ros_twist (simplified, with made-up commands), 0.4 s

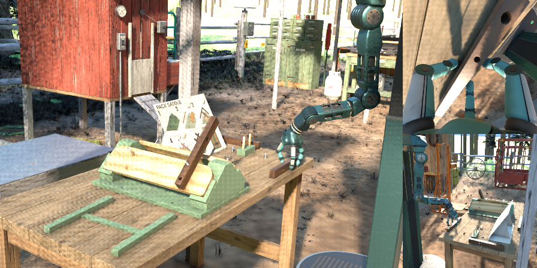R 307 133 7, 0 0 -100, -100 3 0, 55, tips 0 -36 153, 31 18 153, -31 18 152. Base. Camera -381 2082 641, 50 -83 -25, -85 -52 4

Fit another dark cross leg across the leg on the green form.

twist: {linear: {x: 0.000, y: 0.000, z: 0.000}, angular: {x: 0.00, y: 0.00, z: 0.00}}
gripper: {position: 0.030}
thumb: {thumb_x: 0.000, thumb_y: 0.036, thumb_z: -0.001}
index: {index_x: -0.029, index_y: -0.017, index_z: 0.001}
middle: {middle_x: 0.028, middle_y: -0.015, middle_z: 0.000}
cmd_vel: {linear: {x: 0.000, y: 0.000}, angular: {z: 0.000}}
